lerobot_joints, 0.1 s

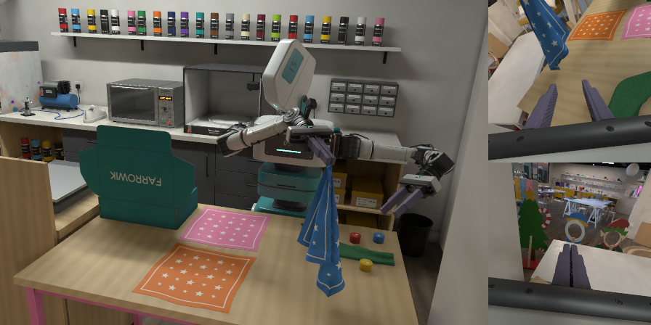R joints 97 -6 -63 66 -146 57 45, 670 186 429, 84 50 -21, 51 -86 0, 2. L joints 108 102 -96 107 -50 58 -66, 459 390 214, 61 -60 -51, -78 -56 -27, 49. Torso joints 318. Base. Camera 1704 224 747, -92 -24 -32, -27 96 4
{"right_j1.pos": 97.1, "right_j2.pos": -5.9, "right_j3.pos": -62.7, "right_j4.pos": 65.9, "right_j5.pos": -145.8, "right_j6.pos": 56.6, "right_j7.pos": 45.4, "right_grip.pos": 1, "left_j1.pos": 108.0, "left_j2.pos": 102.2, "left_j3.pos": -96.3, "left_j4.pos": 106.6, "left_j5.pos": -49.6, "left_j6.pos": 57.5, "left_j7.pos": -66.5, "left_grip.pos": 38, "t1.pos": 317.8, "forward.pos": 0.0, "left.pos": 0.0, "turn_left.pos": 0.0}

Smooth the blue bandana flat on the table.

{"right_j1.pos": 96.1, "right_j2.pos": -7.2, "right_j3.pos": -63.6, "right_j4.pos": 64.5, "right_j5.pos": -146.8, "right_j6.pos": 55.6, "right_j7.pos": 45.8, "right_grip.pos": 0, "left_j1.pos": 108.3, "left_j2.pos": 101.0, "left_j3.pos": -94.6, "left_j4.pos": 105.0, "left_j5.pos": -51.7, "left_j6.pos": 60.8, "left_j7.pos": -69.5, "left_grip.pos": 38, "t1.pos": 317.8, "forward.pos": 0.0, "left.pos": 0.0, "turn_left.pos": 0.0}
